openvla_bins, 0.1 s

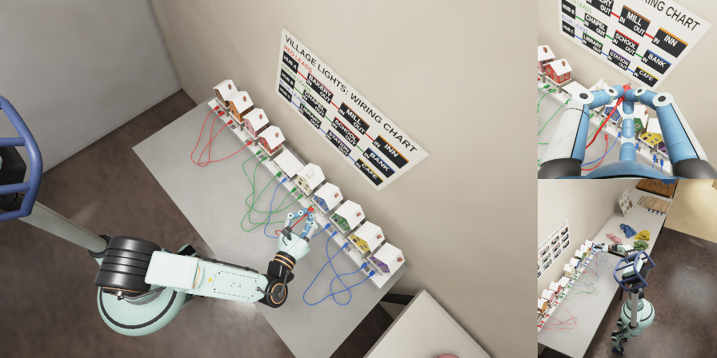R 124 110 830, 49 -73 47, 85 53 -5, 4, tips 0 -14 145, 3 2 142, -9 7 145. Base. Camera 1247, 5 -35 -93

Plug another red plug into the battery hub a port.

127 123 110 132 134 129 0 127 128 128 128 128 128 128 128 128 128 128 128
